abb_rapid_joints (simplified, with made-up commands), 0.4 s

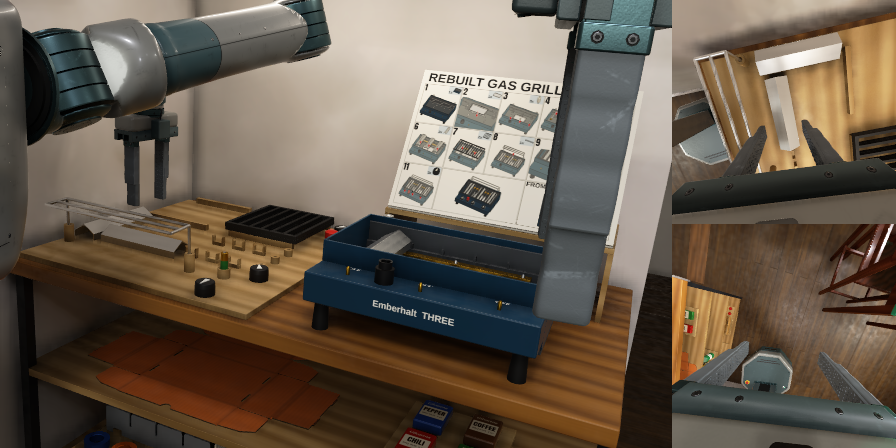R joints 116 19 -98 73 -66 98 -126, 667 -94 361, 0 0 -100, 0 -100 0, 128. L joints 116 60 79 115 83 74 -6, -85 689 120, 0 0 -100, 19 98 0, 66. Torso joints 667. Base. Camera 644 -469 468, -26 92 -27, 95 29 8
T_ROB_R: MoveAbsJ [116.3,18.9,-98.2,72.9,-66.4,97.8,-126.1], v10, fine, tool0;
T_ROB_R: g_MoveTo 128.0;
T_ROB_L: MoveAbsJ [116.2,60.2,78.9,114.8,83.3,74.0,-6.0], v10, fine, tool0;
T_ROB_L: g_MoveTo 65.6;
Set_torso [666.6];
Set_base [0.0,0.0,0.0];

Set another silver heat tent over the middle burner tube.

T_ROB_L: MoveAbsJ [116.3,62.1,84.2,114.6,86.8,68.8,-4.6], v100, fine, tool0;
